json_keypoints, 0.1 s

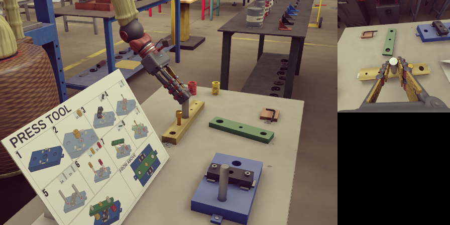R 560 272 109, 70 -8 -71, -12 -99 0, 24. Base. Camera 867 -752 567, -30 85 -44, 94 33 -1
{"arm": {"points": [476.5, 281.8, 194.5, 562.6, 293.6, 108.9, 557.4, 250.0, 109.0]}, "base": [0.0, 0.0, 0.000]}

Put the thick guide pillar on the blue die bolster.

{"arm": {"points": [477.3, 282.0, 206.0, 562.8, 289.0, 120.4, 558.8, 255.3, 120.4]}}
